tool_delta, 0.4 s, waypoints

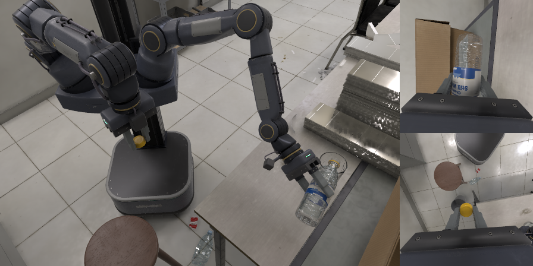R -185 531 457, 0 100 0, 75 0 66, 30. L 289 717 393, 50 38 -78, -25 92 29, 56. Camera 824, -5 75 66, 100 6 0

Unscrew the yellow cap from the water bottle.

R500500500500500500470 L500498500500500499496
